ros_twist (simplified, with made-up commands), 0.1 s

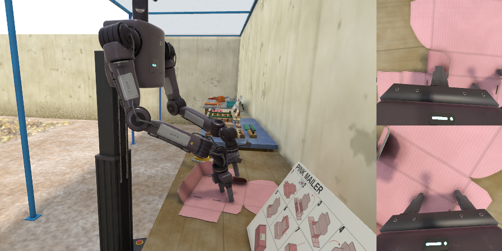R 481 -25 17, 22 15 -96, 56 -83 0, 81. L 511 134 54, 26 0 -97, -2 -100 -1, 0. Base. Camera 587 -1016 520, -28 94 -19, 96 29 2

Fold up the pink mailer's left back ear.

right_twist: {linear: {x: 0.000, y: 0.000, z: 0.000}, angular: {x: 0.00, y: 0.00, z: 0.00}}
right_gripper: {position: 0.081}
left_twist: {linear: {x: -0.002, y: -0.042, z: -0.110}, angular: {x: 0.00, y: 0.00, z: 0.00}}
left_gripper: {position: 0.000}
cmd_vel: {linear: {x: 0.000, y: 0.000}, angular: {z: 0.00}}
